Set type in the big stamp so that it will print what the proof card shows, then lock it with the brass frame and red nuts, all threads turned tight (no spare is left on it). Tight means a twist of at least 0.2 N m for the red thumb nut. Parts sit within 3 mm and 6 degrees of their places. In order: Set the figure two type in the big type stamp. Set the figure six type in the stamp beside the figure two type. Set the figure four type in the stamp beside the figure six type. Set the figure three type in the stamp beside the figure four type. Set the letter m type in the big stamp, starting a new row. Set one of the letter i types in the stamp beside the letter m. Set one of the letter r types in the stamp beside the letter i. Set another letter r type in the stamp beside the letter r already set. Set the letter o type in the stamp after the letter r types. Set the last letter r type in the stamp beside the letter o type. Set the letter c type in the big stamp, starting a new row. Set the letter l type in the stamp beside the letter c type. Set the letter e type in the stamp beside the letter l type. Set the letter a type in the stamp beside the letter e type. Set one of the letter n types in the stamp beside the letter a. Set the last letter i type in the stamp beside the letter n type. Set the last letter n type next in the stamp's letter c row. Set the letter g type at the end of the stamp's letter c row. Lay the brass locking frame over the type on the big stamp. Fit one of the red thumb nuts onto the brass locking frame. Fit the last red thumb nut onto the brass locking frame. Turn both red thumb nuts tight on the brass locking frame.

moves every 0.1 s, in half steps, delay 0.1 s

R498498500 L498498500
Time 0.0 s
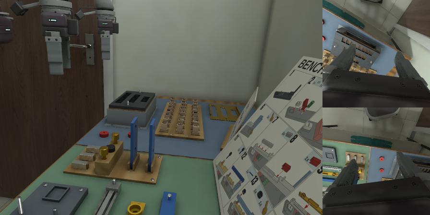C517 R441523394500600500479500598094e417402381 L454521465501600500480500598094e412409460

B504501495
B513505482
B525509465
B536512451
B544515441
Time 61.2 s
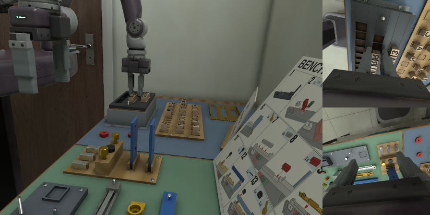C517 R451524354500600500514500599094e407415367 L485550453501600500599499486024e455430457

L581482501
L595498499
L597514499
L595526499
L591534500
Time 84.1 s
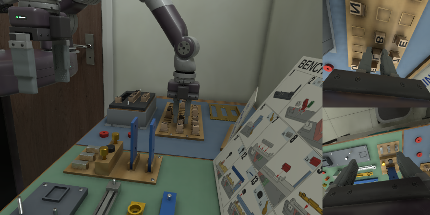C517 R451524354500600500514500599094e407415367 L524565421501600500599499486024e478459438

hold
L500498502500500498476
hold
hold
hold
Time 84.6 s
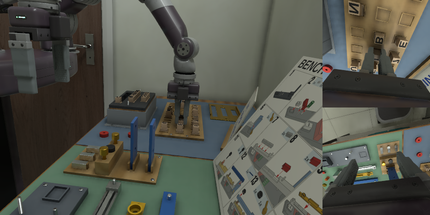C517 R451524354500600500514500599094e407415367 L524565421501600500599499486016e478459438

L498496500
L498482500
L494462501
L483438506498500502500
L469422512
L443430524498500502500
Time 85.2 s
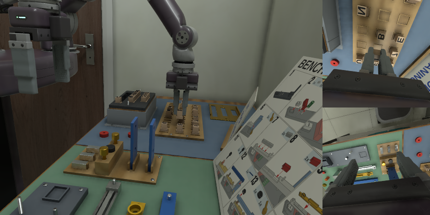C517 R451524354500600500514500599094e407415367 L521553422501600499599498486016e472449441

L418450533499500504500
L406462537497500506500
L402472538
L400484538499500506500
L398494538497500506500
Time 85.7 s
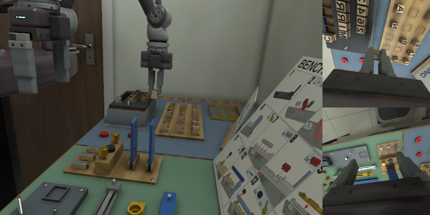C517 R451524354500600500514500599094e407415367 L497544432498600497599501486016e457432448

L398498540497500506500
L402500538497500506500
L417506531
L438516523
L465526511
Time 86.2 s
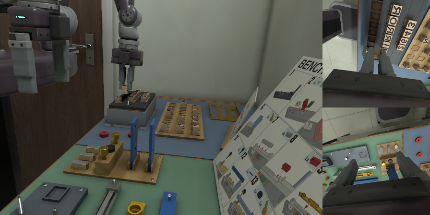C517 R451524354500600500514500599094e407415367 L473546440495600494599504486016e447426453

L488528502
L496518501
L498504500
L498500500
hold
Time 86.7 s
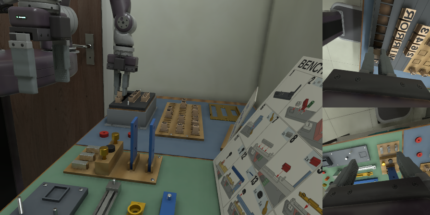C517 R451524354500600500514500599094e407415367 L472550440495600494599504486016e449429452

hold
L498502500498500500500
L498506498
L500506498
L500506500
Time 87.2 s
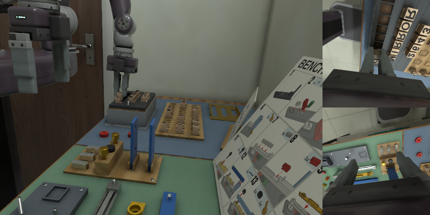C517 R451524354500600500514500599094e407415367 L472551440494600493599505486016e450430452

L502504502
L503502504
L501504504504500497500
L498508500509500493500
L498510500509500491500
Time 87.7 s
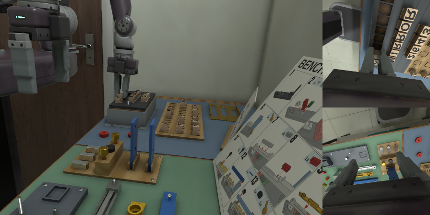C517 R451524353500600500514500599094e407415367 L472553440497600497599503486016e451430450

L498508500505500493500
L498504500503500495500
hold
hold
hold
